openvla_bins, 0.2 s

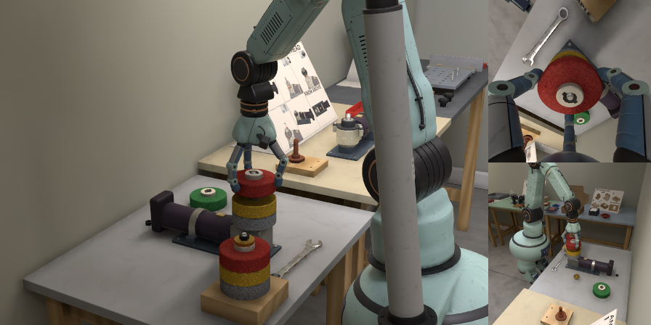R 22 35 1453, 1 93 36, -96 -10 28, 92, tips 0 -53 147, 47 26 147, -48 27 147. Base. Camera 747, -2 -93 -36

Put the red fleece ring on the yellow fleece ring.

128 132 129 128 128 128 139 128 128 128 128 128 128 128 128 128 128 128 128
